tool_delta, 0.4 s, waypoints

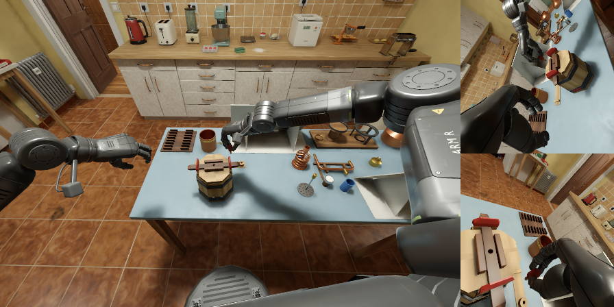R 3 481 469, -4 100 4, -76 -6 65, 9, tips 15 36 124, 24 60 125, 6 61 125, -10 41 57, -21 40 52. L -291 419 339, -5 94 34, -85 13 -50, 35, tips 15 -22 124, 24 -72 125, 6 -72 125, -10 -40 66, -21 -39 60. Base. Head -8 48. Camera 671, 0 74 67, 100 0 0

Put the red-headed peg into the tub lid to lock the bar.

R577506454500501500491t501515495i498493498m500492497r499500500l500501499 L500500500500500500501t500500500i500500500m500500500r500500500l500500500 E499500
